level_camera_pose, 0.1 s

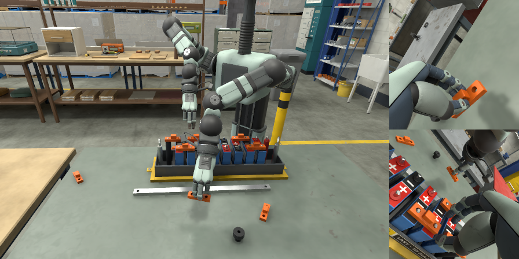R -4 390 773, -1 100 -2, -3 -2 -100, 28, tips 13 19 104, 20 59 105, 5 60 105, -8 34 55. L 22 479 496, -1 100 -1, 17 1 98, 9, tips 12 -29 105, 20 -49 106, 6 -51 105, -9 -35 49. Base. Camera 572, 1 47 88, 100 -2 0
R499597443499600498497498400028t500500500i500500500m500500500r500500500 L505620374499600499517501598009t500500500i500500500m500500500r500500500 B500500500

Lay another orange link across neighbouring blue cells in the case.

R490606452499600499488499401028 L512610384500600500513500599000t502482493i498509497m499508496r500499498
